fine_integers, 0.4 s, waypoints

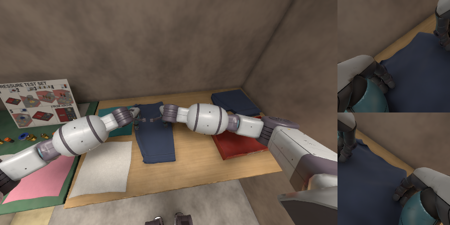R 637 -35 38, 4 0 -100, 100 5 4, 80, tips 21 8 153, 30 108 155, 6 109 154. L 641 150 37, 4 0 -100, -100 3 -4, 80, tips 22 -8 153, 30 -108 154, 6 -109 155. Base. Camera 157 -9 696, 64 -7 -77, -12 -99 0
63651,-3544,3820,21449,22561,402,8017,2109,772,15324,2971,10800,15456,573,10858,15430,64131,14966,3688,-21622,22388,-336,8004,2177,-811,15334,3010,-10831,15425,570,-10878,15470,0,0,0

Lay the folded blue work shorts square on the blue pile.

63685,-3560,2714,21455,22558,399,8026,2115,740,15324,2970,10740,15456,574,10872,15433,64252,14965,2519,-21725,22294,-322,8034,2172,-810,15333,3008,-10847,15425,569,-10862,15467,16,0,0
